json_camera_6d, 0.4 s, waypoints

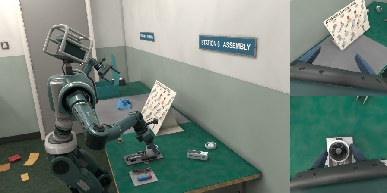R 36 275 1366, 42 81 41, 42 22 -88, 72. L -233 -151 1950, 84 55 -3, -44 64 -63, 110. Base. Camera 694, -7 -96 -28
{"right": {"position": [0.036, 0.275, 1.366], "rotation": [0.807, -0.536, 0.248, 0.419, 0.225, -0.880], "gripper": 0.072}, "left": {"position": [-0.233, -0.151, 1.950], "rotation": [0.327, -0.539, -0.776, -0.442, 0.639, -0.629], "gripper": 0.110}, "base": [0.000, 0.000, 0.000]}

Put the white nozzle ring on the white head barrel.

{"right": {"position": [0.035, 0.267, 1.364], "rotation": [0.809, -0.533, 0.248, 0.419, 0.226, -0.880], "gripper": 0.072}, "left": {"position": [-0.233, -0.151, 1.949], "rotation": [0.326, -0.539, -0.777, -0.442, 0.639, -0.629], "gripper": 0.110}, "base": [0.000, 0.000, 0.000]}
